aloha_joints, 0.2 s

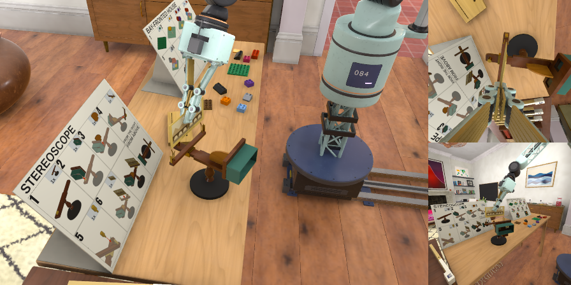R joints 43 44 91 31 20 -47, 801 -649 243, 45 -19 -87, 40 92 0, 0. Torso joints 153. Camera 1550 -472 822, -74 -10 -66, -15 99 2
[0.757, 0.769, 1.584, 0.534, 0.343, -0.813, 0.00, 0.153]

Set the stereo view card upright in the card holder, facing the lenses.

[0.757, 0.773, 1.587, 0.543, 0.338, -0.823, 0.00, 0.153]
